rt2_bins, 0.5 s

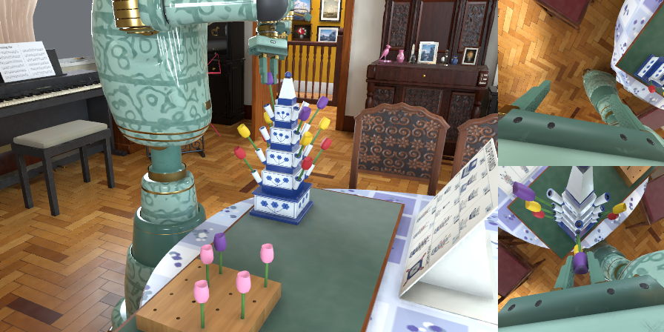R 333 1 380, 7 -30 -95, -73 -66 15, 24. L 346 340 422, 0 0 -100, 1 -100 0, 110. Base. Camera 469 -1248 568, -14 93 -34, 99 16 1

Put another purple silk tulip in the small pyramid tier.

0 129 127 124 128 128 128 209 128 128 128 128 128 128 0 128 128 128
